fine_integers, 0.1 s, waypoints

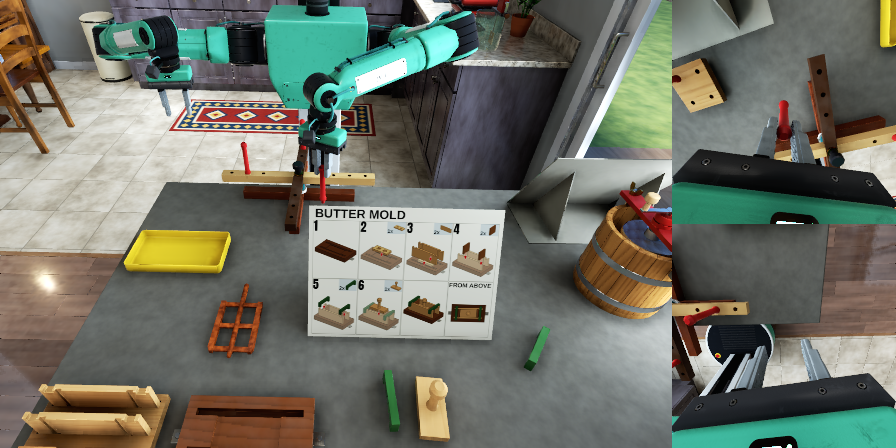R 404 -385 284, 0 0 -100, 15 -99 0, 46. L 602 32 222, 0 1 -100, -45 -89 -1, 18. Base. Camera 1465 60 787, -76 1 -65, -1 100 2
40415,-38539,28438,31314,2379,-15,4589,60203,3245,22175,-30480,7327,-38,1816,0,0,0

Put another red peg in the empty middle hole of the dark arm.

40414,-38507,28430,31301,2440,76,4589,58981,-3609,21662,-30511,7451,-19,1637,-34,-37,-1
